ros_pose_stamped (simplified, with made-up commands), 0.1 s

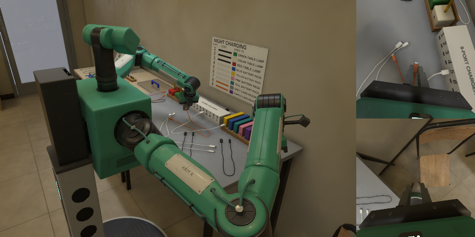R 427 -485 216, 21 -14 -97, -57 -82 0, 25. L 592 262 86, 17 48 -86, 94 -33 0, 12. Base. Camera -223 -883 723, 49 74 -45, 83 -55 1
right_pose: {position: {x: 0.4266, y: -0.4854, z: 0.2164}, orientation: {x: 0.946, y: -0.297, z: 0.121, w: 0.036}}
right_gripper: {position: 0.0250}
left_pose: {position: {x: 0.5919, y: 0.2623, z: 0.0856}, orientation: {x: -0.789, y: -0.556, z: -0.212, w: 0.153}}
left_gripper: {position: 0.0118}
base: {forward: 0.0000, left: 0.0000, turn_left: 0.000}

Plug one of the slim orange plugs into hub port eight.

right_pose: {position: {x: 0.4266, y: -0.4851, z: 0.2166}, orientation: {x: 0.946, y: -0.297, z: 0.122, w: 0.037}}
left_pose: {position: {x: 0.6034, y: 0.2317, z: 0.0861}, orientation: {x: -0.865, y: -0.430, z: -0.230, w: 0.116}}
left_gripper: {position: 0.0000}
